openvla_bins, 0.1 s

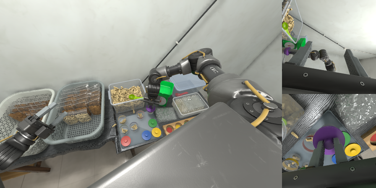R 75 97 810, -1 65 76, 97 20 -15, 22. L -375 73 485, 49 -69 53, 0 -62 -79, 75. Base. Head -30 52. Camera 838, 0 -62 -79

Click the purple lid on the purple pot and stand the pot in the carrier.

128 127 127 128 128 128 0 128 128 128 128 128 128 173 128 128 128 128 128
